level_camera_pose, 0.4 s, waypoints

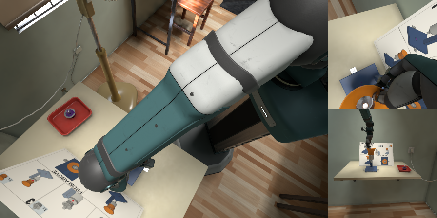R -56 572 52, 12 80 59, -14 61 -78, 0, tips 15 41 124, 22 54 125, 3 55 125. Base. Camera 787, 10 92 39, 99 -11 0
R486643263512580559486561422000t500500500i500500500m500500500 B500500500

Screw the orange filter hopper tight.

R480643267553580528429560463000t502517493i499488495m501493496 B499500500
